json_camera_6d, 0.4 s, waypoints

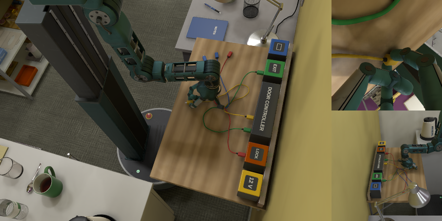R 120 -38 1349, -48 44 76, -87 -15 -47, 24, tips 0 29 107, 13 8 151, -13 8 151. Base. Camera 1207, -16 -44 -89
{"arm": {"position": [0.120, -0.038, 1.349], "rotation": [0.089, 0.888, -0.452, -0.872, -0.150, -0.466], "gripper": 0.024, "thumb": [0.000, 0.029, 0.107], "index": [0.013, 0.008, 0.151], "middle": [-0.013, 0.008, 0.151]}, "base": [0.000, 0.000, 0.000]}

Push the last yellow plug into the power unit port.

{"arm": {"position": [0.115, -0.042, 1.318], "rotation": [0.188, 0.856, -0.482, -0.868, -0.085, -0.489], "gripper": 0.009, "thumb": [0.000, 0.029, 0.107], "index": [0.003, 0.002, 0.146], "middle": [-0.002, 0.001, 0.146]}, "base": [0.000, 0.000, 0.000]}
